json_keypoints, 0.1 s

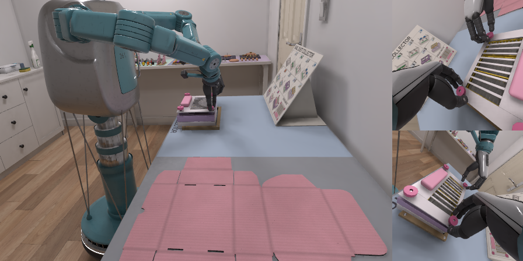R 489 -99 93, 0 -1 -100, 10 99 -1, 30, tips 15 25 125, 23 69 126, 7 69 125. L 483 99 94, -1 0 -100, -89 46 1, 30, tips 15 -24 124, 24 -69 125, 7 -69 125. Base. Camera 564 -1113 418, -13 91 -39, 99 11 -6
{"right": {"points": [489.3, -98.3, 212.6, 486.4, -123.7, 92.8, 491.5, -74.2, 92.5], "thumb": [14.6, 24.6, 124.7], "index": [23.4, 69.3, 125.6], "middle": [6.8, 69.5, 125.3]}, "left": {"points": [484.5, 99.4, 213.7, 461.4, 110.5, 93.9, 505.4, 87.7, 93.6], "thumb": [15.2, -24.5, 123.8], "index": [24.0, -68.8, 124.8], "middle": [6.5, -69.1, 125.1]}, "base": [0.0, 0.0, 0.000]}

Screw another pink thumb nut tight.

{"right": {"points": [489.2, -97.7, 212.8, 495.2, -122.3, 92.9, 482.2, -74.2, 92.7], "thumb": [14.6, 24.6, 124.8], "index": [23.3, 68.9, 125.6], "middle": [6.8, 69.6, 125.3]}, "left": {"points": [484.7, 98.5, 214.0, 459.6, 100.9, 94.1, 508.8, 96.1, 93.9], "thumb": [15.0, -24.5, 123.8], "index": [24.0, -68.9, 124.8], "middle": [6.5, -69.0, 125.0]}}
